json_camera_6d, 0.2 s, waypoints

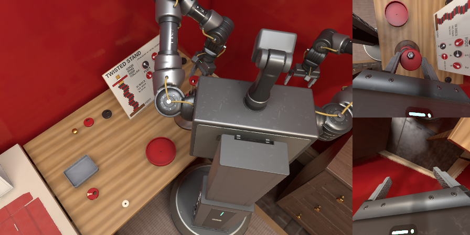R 635 -179 1293, 1 51 86, -99 -13 9, 110. L 87 -177 1148, -35 63 69, -45 -76 46, 54. Base. Camera 1210, -1 -51 -86
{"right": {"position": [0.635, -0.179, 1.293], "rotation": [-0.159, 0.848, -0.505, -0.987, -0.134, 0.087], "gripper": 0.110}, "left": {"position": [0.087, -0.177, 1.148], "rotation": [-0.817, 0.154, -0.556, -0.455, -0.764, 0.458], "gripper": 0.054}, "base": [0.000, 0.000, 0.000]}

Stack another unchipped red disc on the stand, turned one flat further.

{"right": {"position": [0.635, -0.179, 1.293], "rotation": [-0.160, 0.848, -0.505, -0.987, -0.134, 0.087], "gripper": 0.110}, "left": {"position": [0.086, -0.176, 1.151], "rotation": [-0.817, 0.153, -0.556, -0.455, -0.764, 0.458], "gripper": 0.045}, "base": [0.000, 0.000, 0.000]}
